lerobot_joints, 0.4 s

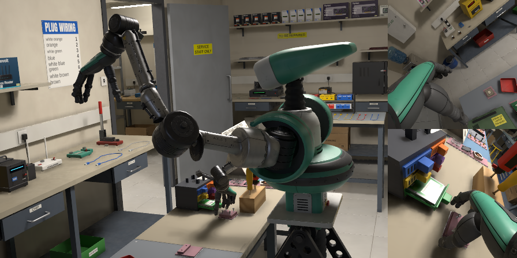R joints 56 64 -89 95 38 -83 145, 427 -440 31, 18 -1 -98, -10 -100 -1, 80, tips 15 -1 124, 24 94 125, 7 95 125, -10 41 66, -21 39 60. L joints 105 48 -45 78 68 -113 19, 482 331 624, 0 0 -100, -100 1 0, 96, tips 15 12 123, 21 -106 124, 4 -106 125, -13 -107 122, -28 -104 102. Torso joints 406. Base. Camera -290 1462 763, 39 -90 -18, -92 -39 -6
{"right_j1.pos": 56.1, "right_j2.pos": 64.4, "right_j3.pos": -89.2, "right_j4.pos": 94.7, "right_j5.pos": 37.7, "right_j6.pos": -82.5, "right_j7.pos": 144.9, "right_grip.pos": 84, "right_thumb_x.pos": 15.3, "right_thumb_y.pos": -0.8, "right_thumb_z.pos": 124.4, "right_index_x.pos": 23.5, "right_index_y.pos": 94.1, "right_index_z.pos": 125.4, "right_middle_x.pos": 6.7, "right_middle_y.pos": 94.8, "right_middle_z.pos": 125.2, "right_ring_x.pos": -9.8, "right_ring_y.pos": 40.6, "right_ring_z.pos": 66.4, "right_little_x.pos": -21.3, "right_little_y.pos": 38.7, "right_little_z.pos": 59.9, "left_j1.pos": 105.3, "left_j2.pos": 47.8, "left_j3.pos": -44.8, "left_j4.pos": 77.7, "left_j5.pos": 68.5, "left_j6.pos": -113.1, "left_j7.pos": 19.4, "left_grip.pos": 100, "left_thumb_x.pos": 15.1, "left_thumb_y.pos": 12.0, "left_thumb_z.pos": 123.1, "left_index_x.pos": 21.1, "left_index_y.pos": -105.7, "left_index_z.pos": 124.2, "left_middle_x.pos": 4.0, "left_middle_y.pos": -106.2, "left_middle_z.pos": 125.3, "left_ring_x.pos": -12.5, "left_ring_y.pos": -106.9, "left_ring_z.pos": 121.6, "left_little_x.pos": -28.1, "left_little_y.pos": -104.4, "left_little_z.pos": 102.2, "t1.pos": 405.6, "forward.pos": 0.0, "left.pos": 0.0, "turn_left.pos": 0.0}

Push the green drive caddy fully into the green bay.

{"right_j1.pos": 57.4, "right_j2.pos": 61.2, "right_j3.pos": -87.9, "right_j4.pos": 89.3, "right_j5.pos": 38.7, "right_j6.pos": -82.5, "right_j7.pos": 141.5, "right_grip.pos": 84, "right_thumb_x.pos": 15.3, "right_thumb_y.pos": -1.0, "right_thumb_z.pos": 123.9, "right_index_x.pos": 23.6, "right_index_y.pos": 93.8, "right_index_z.pos": 125.5, "right_middle_x.pos": 6.7, "right_middle_y.pos": 94.6, "right_middle_z.pos": 125.2, "right_ring_x.pos": -9.9, "right_ring_y.pos": 40.6, "right_ring_z.pos": 66.5, "right_little_x.pos": -21.1, "right_little_y.pos": 38.6, "right_little_z.pos": 59.9, "left_j1.pos": 105.3, "left_j2.pos": 47.7, "left_j3.pos": -44.9, "left_j4.pos": 77.6, "left_j5.pos": 68.4, "left_j6.pos": -113.0, "left_j7.pos": 19.3, "left_grip.pos": 100, "left_thumb_x.pos": 15.1, "left_thumb_y.pos": 12.0, "left_thumb_z.pos": 123.1, "left_index_x.pos": 21.1, "left_index_y.pos": -105.7, "left_index_z.pos": 124.2, "left_middle_x.pos": 4.0, "left_middle_y.pos": -106.2, "left_middle_z.pos": 125.3, "left_ring_x.pos": -12.5, "left_ring_y.pos": -106.9, "left_ring_z.pos": 121.6, "left_little_x.pos": -28.1, "left_little_y.pos": -104.4, "left_little_z.pos": 102.2, "t1.pos": 405.7, "forward.pos": 0.0, "left.pos": 0.0, "turn_left.pos": 0.0}
